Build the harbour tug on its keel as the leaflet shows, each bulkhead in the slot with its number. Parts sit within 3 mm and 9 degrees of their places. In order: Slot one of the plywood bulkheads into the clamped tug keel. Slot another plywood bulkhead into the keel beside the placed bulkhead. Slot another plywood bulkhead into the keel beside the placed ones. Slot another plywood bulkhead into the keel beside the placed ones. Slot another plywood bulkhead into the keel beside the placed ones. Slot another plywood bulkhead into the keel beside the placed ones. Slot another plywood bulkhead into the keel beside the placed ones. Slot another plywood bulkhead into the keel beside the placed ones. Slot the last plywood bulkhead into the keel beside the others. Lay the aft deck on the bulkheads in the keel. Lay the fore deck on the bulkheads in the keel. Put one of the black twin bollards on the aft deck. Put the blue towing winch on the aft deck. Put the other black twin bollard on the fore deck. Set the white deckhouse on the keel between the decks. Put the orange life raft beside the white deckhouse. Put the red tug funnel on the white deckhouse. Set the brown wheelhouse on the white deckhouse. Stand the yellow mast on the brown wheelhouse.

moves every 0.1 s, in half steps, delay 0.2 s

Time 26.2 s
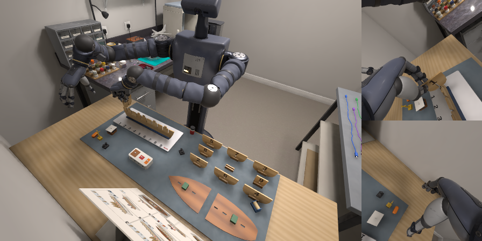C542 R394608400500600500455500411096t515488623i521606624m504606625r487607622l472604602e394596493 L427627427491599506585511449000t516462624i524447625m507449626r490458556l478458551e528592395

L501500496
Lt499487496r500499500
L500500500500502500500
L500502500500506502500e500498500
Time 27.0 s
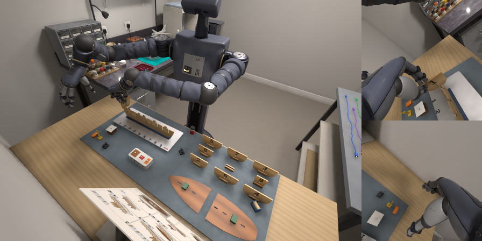C542 R394608400500600500455500411096t515488623i521606624m504606625r487607622l472604602e394596493 L426628427489599506583512445000t515462624i524447625m507449626r490457556l478458551e527591395

L500508500e500492500
L500514498e498494500
L500522498
L500526498
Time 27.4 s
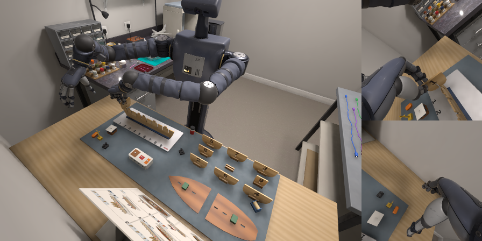C542 R394608400500600500455500411096t515488623i521606624m504606625r487607622l472604602e394596493 L426630427489599507579513440000t515462624i524447625m507449626r490457556l478458551e527590395

L500526500
L500526500
L500524500
L500514500
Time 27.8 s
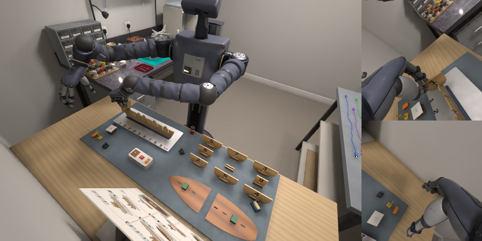C542 R394608400500600500455500411096t515488623i521606624m504606625r487607622l472604602e394596493 L426635426489599507579513440000t515462624i524447625m507449626r490457556l478458551e527592395

hold
hold
L502516502496498501500e502498498
L501532504493498503500e502502498
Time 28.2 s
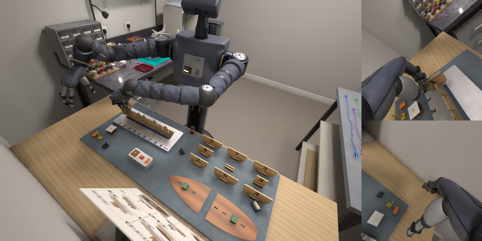C542 R394608400500600500455500411096t515488623i521606624m504606625r487607622l472604602e394596493 L426639426489599507579513440000t515462624i524447625m507448626r490457556l478458551e527594395

L502530502
L502520500
hold
L500502500
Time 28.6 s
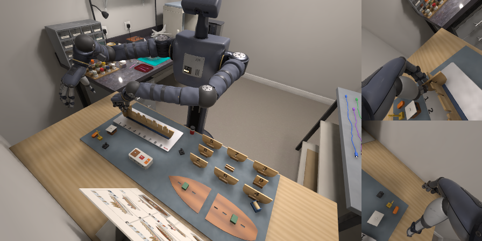C542 R394608400500600500455500411096t515488623i521606624m504606625r487607622l472604602e394596493 L426644427488599504579512441000t515462624i524447625m507448626r490457556l478458551e527596395

hold
hold
Lt499493498i500502499m499504498
L500498498t501500500i500500501m500501500
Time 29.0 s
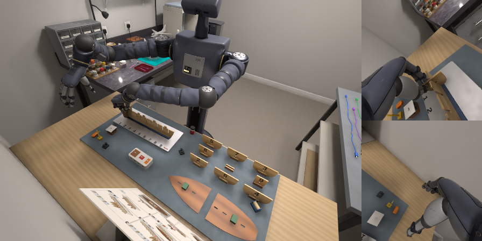C542 R394608400500600500455500411096t515488623i521606624m504606625r487607622l472604602e394596493 L426645427487599504579512441000t515462624i524447625m507448626r490457556l478458551e527596395

L502498498t500501500i500498500m500498500
Lt500503500i500497500m500497500
L502500498t499503500i500495500m500496500
L502496498t499508500i500492500m500489500r500501502l500501501
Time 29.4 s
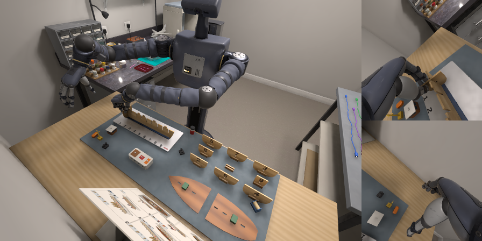C542 R394608400500600500455500411096t515488623i521606624m504606625r487607622l472604602e394596493 L426644427488599504579512440002t516463625i524446626m507448626r490457556l478458551e527596395

L502480500i500492500m500489499r500500504l501503503
L505462497498498500500t500505500r500501505l501502505
L529454480498486500500m499497500r500501503
L558456460498474502500r500503504l500500502e572448455
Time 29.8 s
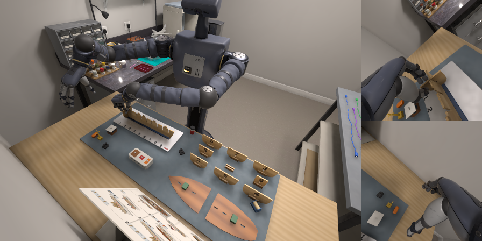C542 R394608400500600500455500411096t515488623i521606624m504606625r487607622l472604602e394596493 L426643426487599504579512440016t515470625i524438625m507438626r490458558l478460552e528595395

L585468439498462502500r500502504l500499503e602442447
L602482429498454502500l500500503e617440452
L609492426498452502500e621448464
L609496426498452502500r500500502l500500502
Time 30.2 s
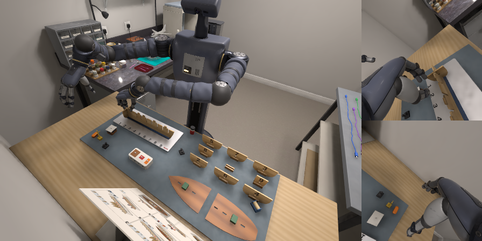C542 R394608400500600500455500411096t515488623i521606624m504606625r487607622l472604602e394596493 L438634418487599499589512456021t515472625i524435625m506435626r490460563l479461556e542585387

L607500426498452500500l500500501
L607506426498450498500
L607506426497450497500
L607508424497450497500e601502506
